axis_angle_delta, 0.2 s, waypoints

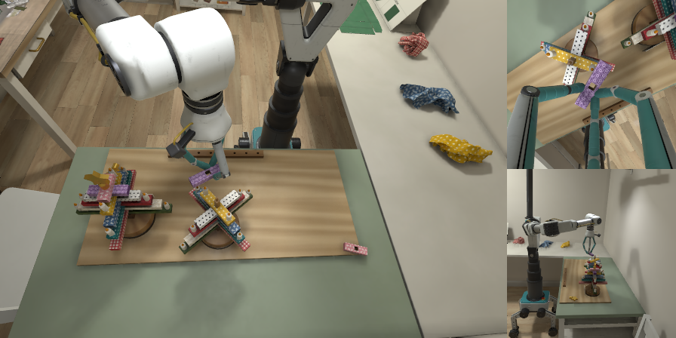R 533 -300 251, 1 1 -100, -87 -49 -1, 12, tips 0 -18 198, 4 9 195, -4 9 196. Base. Camera 823 -270 740, -51 11 -85, 6 99 9

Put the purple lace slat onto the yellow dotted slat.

position: 4.3 1.3 0.1; rotation: 0.00 -0.06 1.00 10.0; gripper: 3.5; thumb: 0.0 3.4 -1.4; index: -2.7 -2.3 -1.6; middle: 2.8 -2.3 -1.7
base: 0.0 0.0 0.0
